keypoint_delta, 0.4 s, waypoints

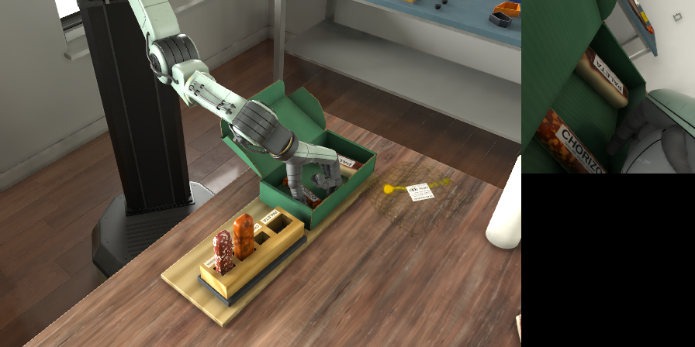R 130 801 821, 23 93 -29, 79 0 61, 38, tips 19 16 148, 19 94 150, 8 53 89, -14 48 80. Base. Camera 843, 0 67 75, 100 0 0

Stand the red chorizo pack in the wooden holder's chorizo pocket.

R499507491512500511487501492t500511500i500490500m500500500r500500500 B500500500
